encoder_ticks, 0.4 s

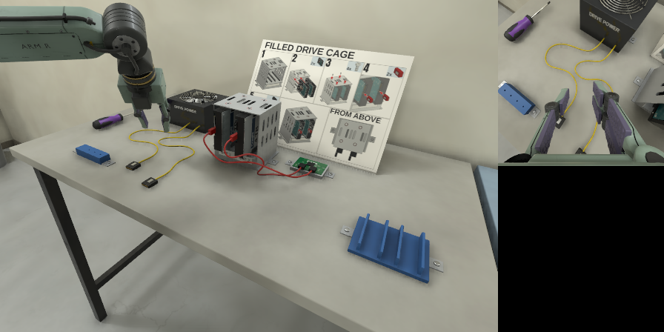R joints -76 108 76 123 -82 -86 99, 709 132 101, 45 26 -86, 50 -86 1, 40. Torso joints 571. Base. Camera 202 -330 368, 80 32 -51, 40 -92 4
1182,3272,2909,3451,1118,1069,3178,40,571,0,0,2048

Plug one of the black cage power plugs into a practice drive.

1197,3243,2894,3449,823,976,3542,40,571,0,0,2048
